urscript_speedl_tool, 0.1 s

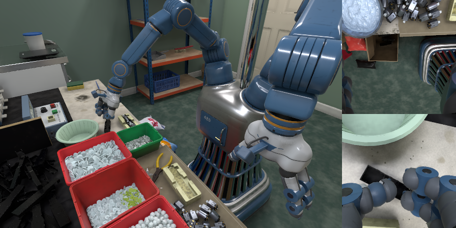R -295 452 734, -44 88 -21, -62 -12 77, 5, tips 0 -14 108, 15 13 110, -15 13 110. L 179 301 264, 0 100 0, -55 0 83, 115, tips 0 72 116, 15 -71 117, -15 -71 117. Camera 510, 0 52 85, 100 1 0

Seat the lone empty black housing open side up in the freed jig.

speedl(in_tool([-0.008, 0.002, 0.022, -0.18, -0.05, 0.33]), a=5) # right
rq_move(244) # right
set_thumb([0.000, 0.000, 0.000]) # right
set_index([0.000, 0.000, 0.000]) # right
set_middle([0.000, 0.000, 0.000]) # right
speedl(in_tool([0.000, 0.000, 0.000, 0.00, 0.00, 0.00]), a=5) # left
rq_move(0) # left
set_thumb([0.000, 0.000, 0.000]) # left
set_index([0.000, 0.000, 0.000]) # left
set_middle([0.000, 0.000, 0.000]) # left
